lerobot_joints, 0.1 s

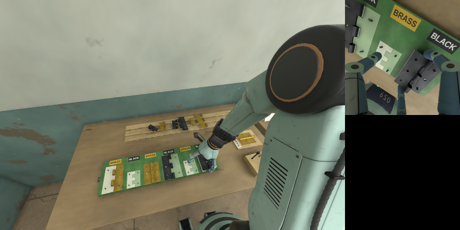R joints 12 15 138 37 26 45, 299 -5 906, 1 25 -97, -1 -97 -25, 106, tips 0 -59 148, 55 27 147, -56 27 147. Torso joints 285. Base. Head -12 46. Camera 51 194 1538, 68 -14 -72, -20 -98 0
{"j1.pos": 11.9, "j2.pos": 15.3, "j3.pos": 138.5, "j4.pos": 36.8, "j5.pos": 26.4, "j6.pos": 44.8, "grip.pos": 75, "thumb_x.pos": 0.0, "thumb_y.pos": -59.2, "thumb_z.pos": 148.3, "index_x.pos": 55.1, "index_y.pos": 27.0, "index_z.pos": 147.1, "middle_x.pos": -55.9, "middle_y.pos": 27.4, "middle_z.pos": 147.0, "t1.pos": 285.4, "forward.pos": 0.0, "left.pos": 0.0, "turn_left.pos": 0.0, "pan.pos": -11.5, "tilt.pos": 45.9}

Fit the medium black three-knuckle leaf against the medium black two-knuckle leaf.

{"j1.pos": 12.0, "j2.pos": 15.4, "j3.pos": 138.7, "j4.pos": 37.0, "j5.pos": 26.2, "j6.pos": 44.3, "grip.pos": 64, "thumb_x.pos": 0.0, "thumb_y.pos": -59.0, "thumb_z.pos": 148.3, "index_x.pos": 41.5, "index_y.pos": 24.6, "index_z.pos": 147.4, "middle_x.pos": -41.7, "middle_y.pos": 24.7, "middle_z.pos": 147.6, "t1.pos": 285.5, "forward.pos": -0.2, "left.pos": 0.1, "turn_left.pos": 0.0, "pan.pos": -11.5, "tilt.pos": 45.8}
